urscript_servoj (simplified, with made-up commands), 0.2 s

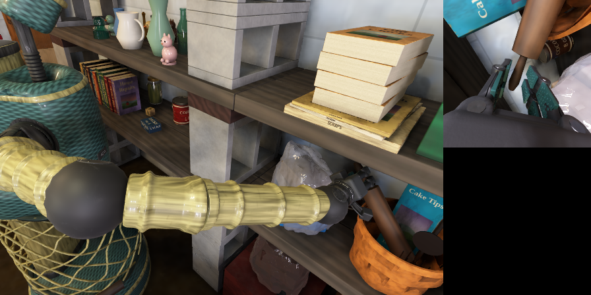R joints 114 33 49 73 45 -22 18, 1060 -130 243, 64 75 -19, -59 31 -75, 32. Torso joints 428. Camera 699 -748 701, -6 84 -54, 99 10 5
servoj([1.9920, 0.5846, 0.8468, 1.2779, 0.7853, -0.3913, 0.3132])
rq_move(182)
set_torso([0.428])

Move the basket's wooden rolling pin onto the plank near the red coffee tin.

servoj([1.9739, 0.5532, 0.8538, 1.2413, 0.7901, -0.3932, 0.3186])
